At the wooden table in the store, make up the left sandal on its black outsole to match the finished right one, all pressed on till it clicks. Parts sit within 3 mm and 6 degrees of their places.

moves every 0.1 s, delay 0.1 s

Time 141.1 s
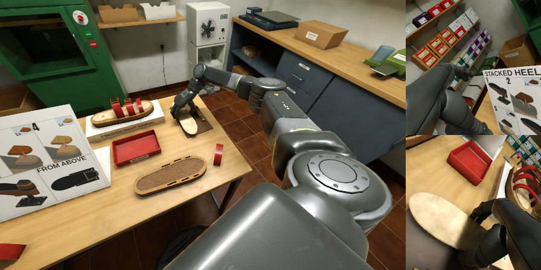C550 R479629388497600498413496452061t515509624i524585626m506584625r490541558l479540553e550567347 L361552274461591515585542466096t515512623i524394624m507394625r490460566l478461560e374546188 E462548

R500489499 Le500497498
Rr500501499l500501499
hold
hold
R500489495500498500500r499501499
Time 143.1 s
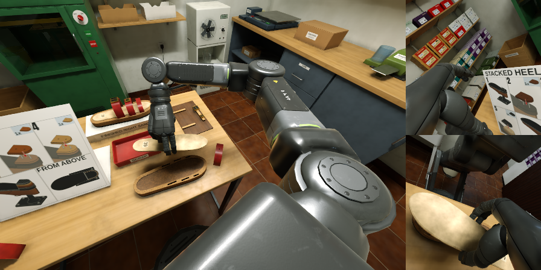C550 R475605322502600498524497403061t515509624i524585626m506584625r489543556l478542551e541558349 L361551274461591515585541466096t515512623i524394624m507394625r490460566l478461560e374544188 E462548

R499535465500480500500
R500541477500487500500e484519496
R501537489
R501527496499498500500
R501514500
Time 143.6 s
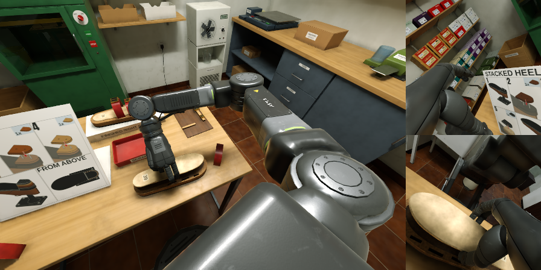C550 R475622311503600498543497410061t515509624i524585626m506584625r489543556l478542551e533567347 L361551274461591515585541466096t515512623i524394624m507394625r490460566l478461560e374544188 E462548

hold
hold
hold
R502503501501500501500
R502507502
R502508501
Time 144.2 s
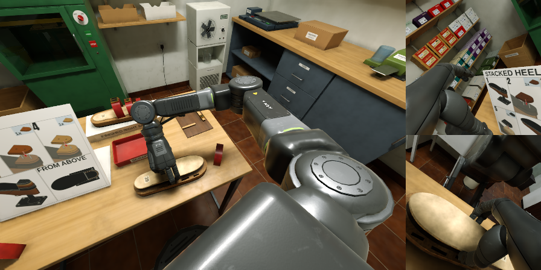C550 R475625312502600498544497410061t515509624i524585626m506584625r489543556l478542551e534568347 L361551274461591515585541466096t515512623i524394624m507394625r490460566l478461560e374544188 E462548

R502506501
R501503500
hold
hold
Rt500508500i500496500m500497500
Rt499500500i500500501m500500501
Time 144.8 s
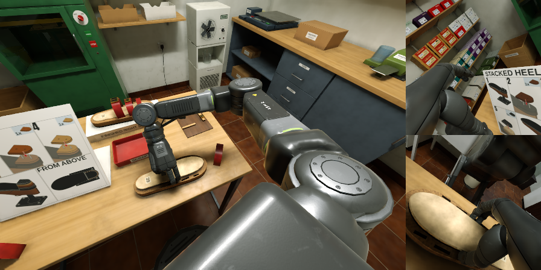C550 R475627312502600499544498410061t516509625i524585626m506584625r489543556l478542551e533569347 L361551274461591515585541466096t515512623i524394624m507394625r490460566l478461560e374544189 E462548

Rt500499500i500501500m500501500
Rt500498500i500501500m500501500
Rt500498500i500502499m500502499
Rt500497500i500502500
R501498500
